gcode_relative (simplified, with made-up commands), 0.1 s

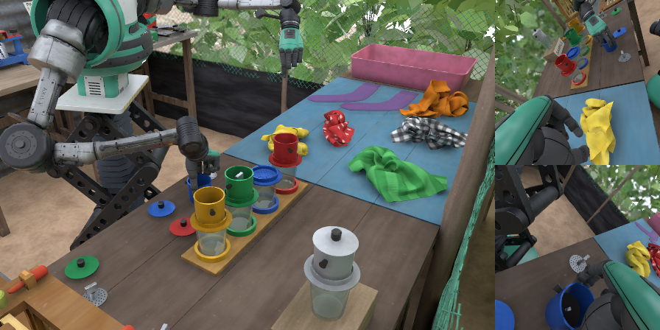R 278 -224 50, -1 -1 -100, 9 100 -1, 63, tips 15 7 125, 24 85 126, 6 84 126, -10 40 66, -21 39 59. L 507 196 221, 0 0 -100, 0 100 0, 5, tips 15 -32 124, 15 -61 125, 6 -44 74, -10 -40 66, -21 -39 60. Base. Camera 470 -1146 649, -6 86 -51, 100 6 -1

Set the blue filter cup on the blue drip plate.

T1 G91 G1 X0.0 Y0.0 Z0.0 A0.0 B0.0 C0.0 S54.8
T1 M100 (thumb) 0.0 -3.4 0.0
T1 M100 (middle) 0.0 2.0 -0.4
T2 G91 G1 X0.0 Y0.0 Z0.0 A0.0 B0.0 C0.0 S5.1
